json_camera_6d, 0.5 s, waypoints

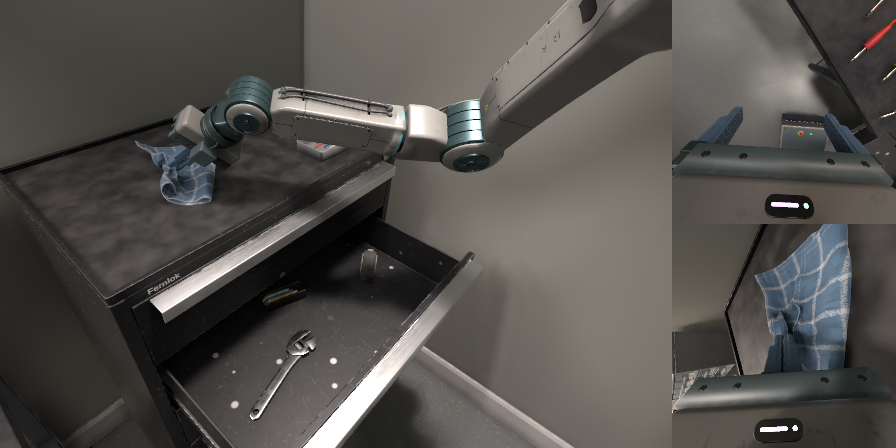R -294 -115 718, -77 33 55, 64 39 66, 2. L -297 374 105, -4 79 61, -7 -61 79, 110. Camera 715, 5 -79 -61
{"right": {"position": [-0.294, -0.115, 0.718], "rotation": [0.001, -0.858, 0.513, 0.640, 0.395, 0.659], "gripper": 0.002}, "left": {"position": [-0.297, 0.374, 0.105], "rotation": [-0.996, 0.009, -0.083, -0.071, -0.615, 0.786], "gripper": 0.110}}

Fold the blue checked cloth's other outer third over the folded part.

{"right": {"position": [-0.243, -0.109, 0.734], "rotation": [-0.007, -0.860, 0.509, 0.652, 0.382, 0.655], "gripper": 0.000}, "left": {"position": [-0.297, 0.373, 0.105], "rotation": [-0.996, 0.008, -0.084, -0.071, -0.615, 0.785], "gripper": 0.110}}
